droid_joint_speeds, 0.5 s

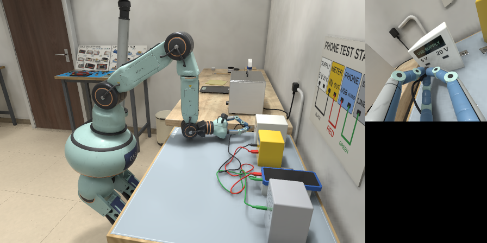R joints -2 42 129 -16 -88 154, 555 90 50, 95 31 -5, 9 -43 -90, 4, tips 0 -11 147, 7 4 146, -9 7 147. Torso joints 214. Base. Camera 510 -935 489, -21 90 -38, 97 22 -2

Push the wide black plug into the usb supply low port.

[0.01, 0.01, -0.06, -0.03, 0.04, 0.02, 1.00, 0.000, 0.004, -0.003, -0.007, -0.004, -0.006, 0.009, -0.005, -0.006, 0.000, 0.000, 0.000, 0.000]
